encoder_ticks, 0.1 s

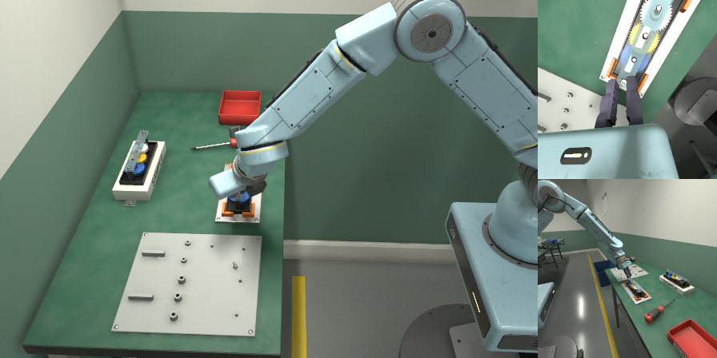R joints 0 42 2 98 -57 38 -97, 646 -61 67, 26 -37 -89, -80 -59 1, 13. Torso joints 438. Base. Camera 555 698 741, 3 -76 -65, -100 -4 0
2049,2522,2069,3167,1403,2484,946,13,438,0,0,2048

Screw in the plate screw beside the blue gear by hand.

2195,2536,2225,3127,1495,2532,668,13,438,0,0,2048
